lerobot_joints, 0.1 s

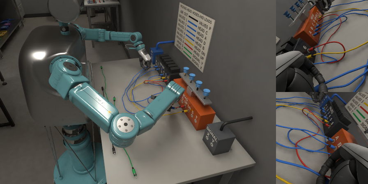R joints 65 53 -59 96 88 -60 -27, 527 -216 57, 1 2 -100, 50 87 2, 0, tips 17 38 106, 19 53 108, 6 45 63. L joints 62 53 -56 102 82 -61 -19, 513 202 57, 0 -2 -100, -53 85 -1, 0, tips 18 -38 105, 19 -52 108, 6 -45 62. Torso joints 284. Base. Camera 192 -895 716, 19 78 -60, 97 -24 0
{"right_j1.pos": 65.3, "right_j2.pos": 52.8, "right_j3.pos": -59.5, "right_j4.pos": 96.1, "right_j5.pos": 87.8, "right_j6.pos": -60.0, "right_j7.pos": -26.7, "right_grip.pos": 0, "right_thumb_x.pos": 17.4, "right_thumb_y.pos": 38.0, "right_thumb_z.pos": 106.0, "right_index_x.pos": 19.4, "right_index_y.pos": 52.6, "right_index_z.pos": 108.0, "right_middle_x.pos": 6.2, "right_middle_y.pos": 45.2, "right_middle_z.pos": 62.8, "left_j1.pos": 62.0, "left_j2.pos": 52.5, "left_j3.pos": -56.4, "left_j4.pos": 101.7, "left_j5.pos": 81.6, "left_j6.pos": -61.2, "left_j7.pos": -18.6, "left_grip.pos": 0, "left_thumb_x.pos": 17.5, "left_thumb_y.pos": -38.2, "left_thumb_z.pos": 105.5, "left_index_x.pos": 19.0, "left_index_y.pos": -52.5, "left_index_z.pos": 108.0, "left_middle_x.pos": 6.5, "left_middle_y.pos": -44.6, "left_middle_z.pos": 62.4, "t1.pos": 283.8, "forward.pos": 0.0, "left.pos": 0.0, "turn_left.pos": 0.0}

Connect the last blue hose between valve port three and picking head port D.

{"right_j1.pos": 67.3, "right_j2.pos": 46.8, "right_j3.pos": -59.6, "right_j4.pos": 88.6, "right_j5.pos": 91.8, "right_j6.pos": -64.1, "right_j7.pos": -38.3, "right_grip.pos": 0, "right_thumb_x.pos": 19.4, "right_thumb_y.pos": 49.4, "right_thumb_z.pos": 99.6, "right_index_x.pos": 21.6, "right_index_y.pos": 41.1, "right_index_z.pos": 100.6, "right_middle_x.pos": 6.2, "right_middle_y.pos": 45.3, "right_middle_z.pos": 62.8, "left_j1.pos": 64.3, "left_j2.pos": 46.7, "left_j3.pos": -56.8, "left_j4.pos": 93.2, "left_j5.pos": 87.2, "left_j6.pos": -64.7, "left_j7.pos": -32.3, "left_grip.pos": 0, "left_thumb_x.pos": 19.7, "left_thumb_y.pos": -49.2, "left_thumb_z.pos": 99.6, "left_index_x.pos": 21.8, "left_index_y.pos": -41.4, "left_index_z.pos": 100.6, "left_middle_x.pos": 6.5, "left_middle_y.pos": -44.6, "left_middle_z.pos": 62.3, "t1.pos": 283.8, "forward.pos": -0.1, "left.pos": 0.1, "turn_left.pos": 0.0}
